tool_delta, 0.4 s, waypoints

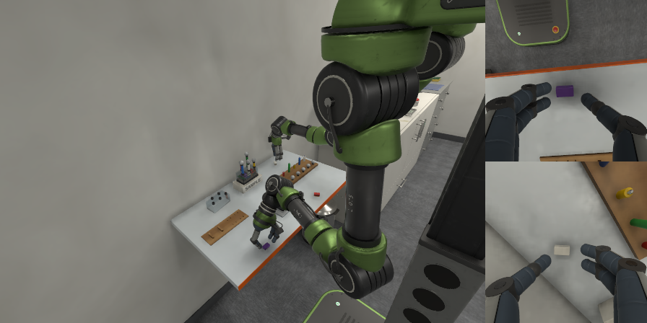R 139 701 1205, 0 100 0, 21 0 -98, 40, tips 0 -29 146, 12 28 146, -12 28 146. L 24 720 603, 0 100 0, -84 0 -55, 40, tips 0 29 146, 12 -28 146, -12 -28 147. Base. Camera 1611, -5 51 86, 100 9 0

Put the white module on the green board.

R494492523501500500501t500500499i500500500m500500500 L500501503500500500499t500500500i500500500m500500500 B500500500
